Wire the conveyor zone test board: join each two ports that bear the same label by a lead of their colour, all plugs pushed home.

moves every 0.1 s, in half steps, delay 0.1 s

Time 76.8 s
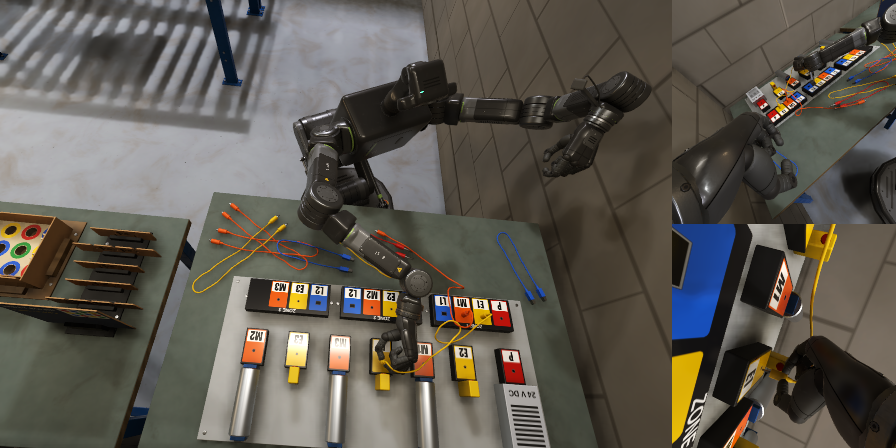C562 R541713267427546449559505420002t517534607i518556608m506545563r490544555l478541550e499675357 L647659384475597509532500595012t517472606i518434607m507456574r490460566l479461560e673672452

hold
hold
Rt502515492i503485491
Rt503518490i504483489
R497500501t503520488i504481487
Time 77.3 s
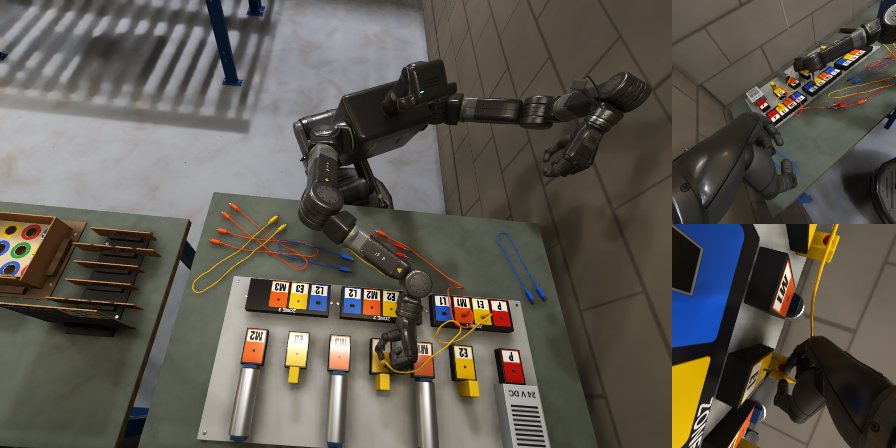C562 R541714267427546449559505420002t517534606i519556608m506545563r490544555l478541550e500676357 L647659384475597509532500595012t517472606i518434607m507456574r490460566l479461560e673672452

R499502506t504523485i505479484
R500504513t504525483i506477482
R502510514
R500516509
R499524506
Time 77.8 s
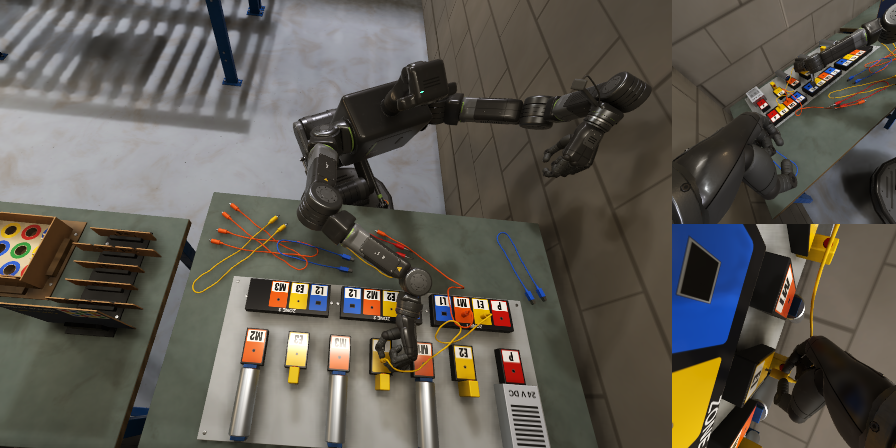C562 R542715268427546449559504420001t517535606i518557609m506545563r490544555l478541550e499676357 L647659384475597509532500595012t517472606i518434607m507456574r490460566l479461560e673672452

R499526506
R499528506
R498526504
hold
hold
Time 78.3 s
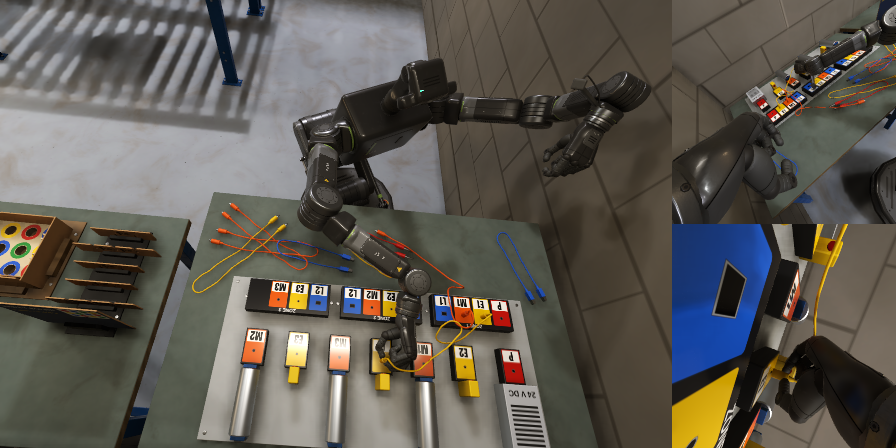C562 R542717268427546449559504419000t516536606i518557609m506545563r490544555l478541550e499677357 L647660385475597509532500595012t517472606i518434607m507456574r490460566l479461560e673672452

hold
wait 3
R498506504502500501500t504520487i505478484
R498498504t504516491i504482488m500500499l500501500
R499492502t503513493i503485491
R498490504t503511494i503487492
